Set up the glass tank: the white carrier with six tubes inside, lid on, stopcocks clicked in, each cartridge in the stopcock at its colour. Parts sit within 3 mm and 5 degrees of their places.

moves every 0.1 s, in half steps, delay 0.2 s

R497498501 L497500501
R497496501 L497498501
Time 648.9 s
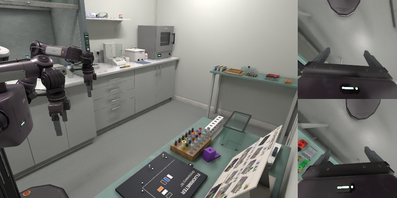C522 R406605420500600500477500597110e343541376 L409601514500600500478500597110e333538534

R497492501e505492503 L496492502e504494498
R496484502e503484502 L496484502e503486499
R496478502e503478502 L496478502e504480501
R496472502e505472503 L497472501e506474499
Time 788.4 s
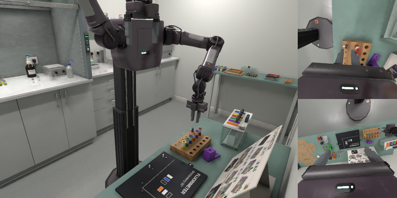C522 R493516419500600500574500568110e424452452 L568634487500600500574500433022e601528542

hold
hold
L501508503
L501522503
L499538502
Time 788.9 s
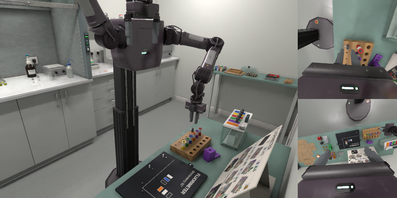C522 R493516419500600500574500568110e424452452 L568635487500600500574500432022e601529542

L500546500
L500540500
L500526500500500500485
L499514502
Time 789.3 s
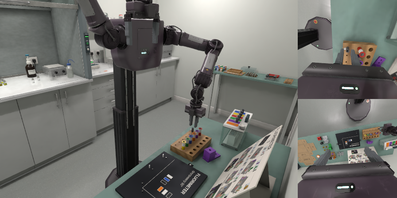C522 R493516419500600500574500568110e424452452 L568643487500600501574500433022e600533541

L498506503
hold
hold
hold
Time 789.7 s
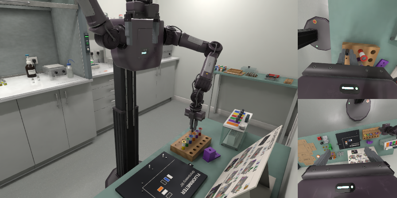C522 R493516419500600500574500568110e424452452 L568647487500600501574500433012e599535540

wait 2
L499484502
L499462502e508476503
L501436503e512462508
L504420501e513458513
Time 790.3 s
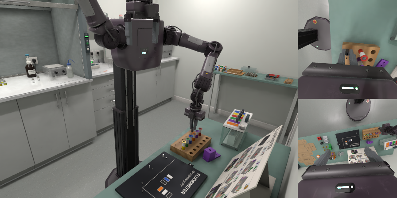C522 R493516419500600500574500568110e424452452 L568644487500600500574500433012e600533540

L519420493e512460515
L539430485500498500500e508462510
L562442474500496500500e506464506
L582448465500496500500e503468502
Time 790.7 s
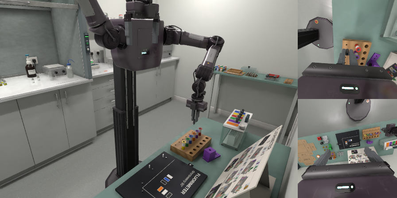C522 R493516419500600500574500568110e424452452 L571628486500600500574500433012e602524544

L592452462500496500500e501474496
L593456460500496500500e497476486
L592460462500496500500e496478476
L592464462498494499500
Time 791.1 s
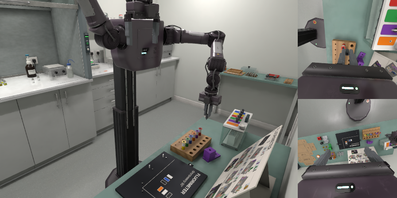C522 R493516419500600500574500568110e424452452 L587618479500600500576500435012e603519544

L593468460499494497500
L590476461501496498500
L569500471500498500500
L544520483498498499500
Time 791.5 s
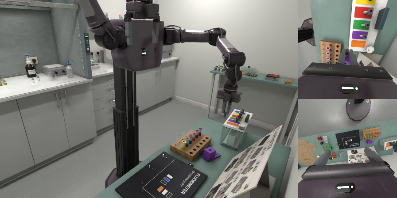C522 R493516419500600500574500568110e424452453 L611610469500600500578500438012e600514536

L520532494
L504534501
L497522505
hold
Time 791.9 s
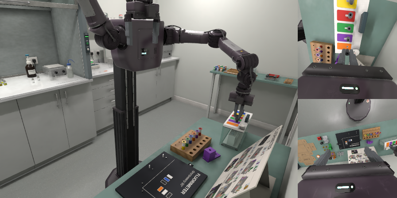C522 R493516419500600500574500568110e424452453 L619614465500600500579500439012e598518531

hold
hold
L499502502
L499506502
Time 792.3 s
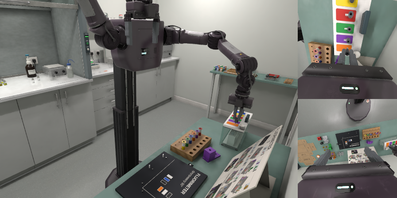C522 R493516419500600500574500568110e424452453 L619616465500600500579500439012e598519531

L498510503
L498512503
L498516503
L498520503
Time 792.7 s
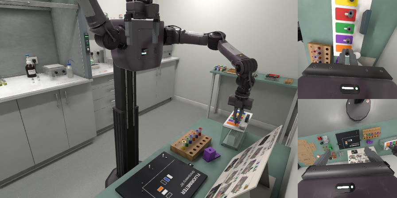C522 R493516419500600500574500568110e424452453 L619619465500600500579500439012e598520530

L499524502
L498528503
L498530503
L499526504
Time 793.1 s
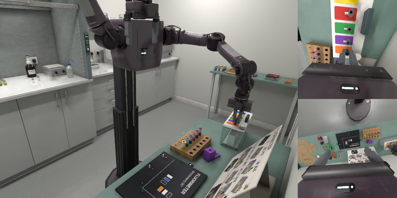C522 R492516420500600500574500568110e424452452 L619621465500600499579499439012e597522529

L499516504
L498506506502500501510
L497504505
L497502505
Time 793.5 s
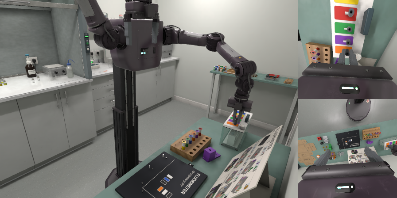C522 R493516419500600500574500568110e425452452 L619621465500600500579500439012e597522530

hold
hold
hold
hold
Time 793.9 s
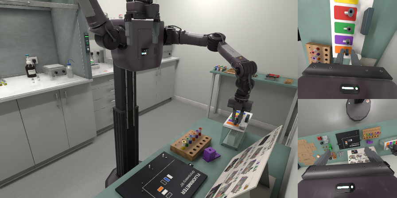C522 R493516419500600500574500568110e424452453 L619621465500600500579500439022e598522530

hold
hold
L499484504e498488496
L498468503e499478497
L487460498
